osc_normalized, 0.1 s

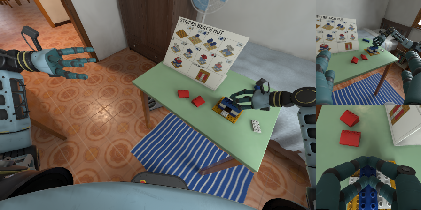R 516 -317 814, 45 58 -67, 79 -61 0, 0, tips 19 -7 129, 19 6 128, -19 6 128, -19 -6 128. L 431 280 1030, 29 -95 -13, -93 -31 21, 112, tips 19 66 131, 19 -66 131, -19 -66 131, -19 66 131. Base. Camera 124 9 1260, 58 7 -81, 12 -99 0

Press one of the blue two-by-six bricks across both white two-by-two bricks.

[0.007, 0.002, -0.012, 0.000, 0.000, 0.000, 1.00, 0.000, -0.027, 0.013, 0.000, 0.033, 0.019, 0.000, 0.034, 0.019, 0.000, -0.033, 0.018, -0.002, 0.003, 0.000, 0.000, 0.000, 0.000, -1.00, 0.000, 0.000, 0.000, 0.000, 0.000, 0.000, 0.000, 0.000, 0.000, 0.000, 0.000, 0.000, 0.000, 0.000, 0.000]
